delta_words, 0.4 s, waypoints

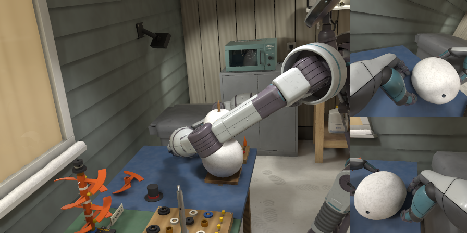R 47 892 2121, -21 87 -45, -89 3 46, 65, tips 21 15 153, 30 101 155, 6 101 154. L -44 893 1977, 43 77 47, 78 -4 -63, 66, tips 21 -15 153, 30 -101 154, 6 -102 154. Base. Camera 914, -3 32 95, 99 10 0

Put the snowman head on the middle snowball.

R left 6 down 19 near 16 tipaway 0 open 1t500500500i500500500m500499500 L right 12 down 18 away 12 ccw 1 tipleft 1 open 1t500500500i500500501m500500500 B500500500
